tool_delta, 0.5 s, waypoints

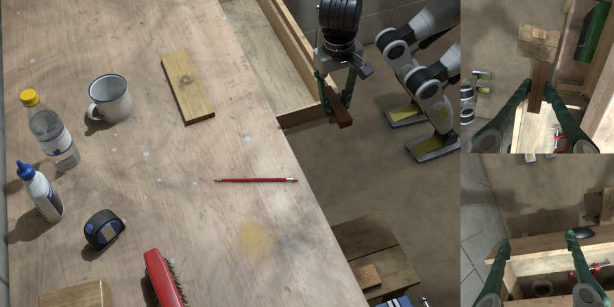R 115 868 1297, 0 100 0, 30 0 -96, 124. L 174 869 777, 3 99 -10, -95 0 -31, 28. Camera 1731, -7 80 60, 100 9 0

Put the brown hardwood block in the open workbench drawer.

R500500500 L346547487500500501472
